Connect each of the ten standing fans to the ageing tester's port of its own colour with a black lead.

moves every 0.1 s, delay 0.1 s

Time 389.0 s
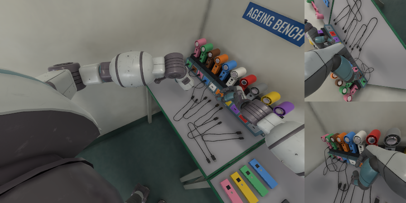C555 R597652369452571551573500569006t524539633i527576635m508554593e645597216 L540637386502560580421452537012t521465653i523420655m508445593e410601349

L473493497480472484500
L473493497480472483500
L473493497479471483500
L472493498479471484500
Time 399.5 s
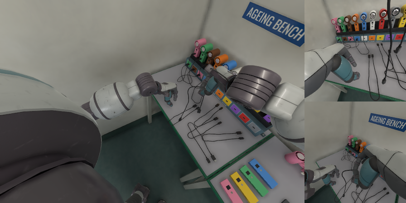C555 R558607343468591525560498580000t524543633i530559633m509556579e651570237 L536660361531594483448502415012t521465653i523420655m508445593e403636305

R524498509500507501500 L526498499501498500500
R515499506500504501500 L517500499501498500500
L508500499
R502500501500501500500
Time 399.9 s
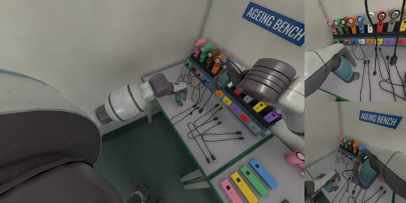C555 R567606347469591528566500575000t524543633i530559633m509556579e652570234 L546659361531594484450502413012t521465653i523420655m508445593e413640306

hold
L500500500
hold
hold
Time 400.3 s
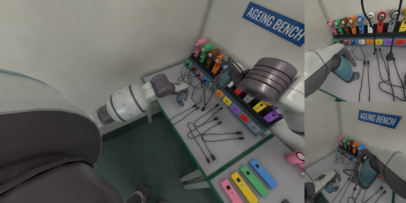C555 R567606347469591528567500575000t524543633i530559633m509556579e652570234 L546659361531594485450502413012t521465653i523420655m508445593e413640305

hold
hold
hold
hold
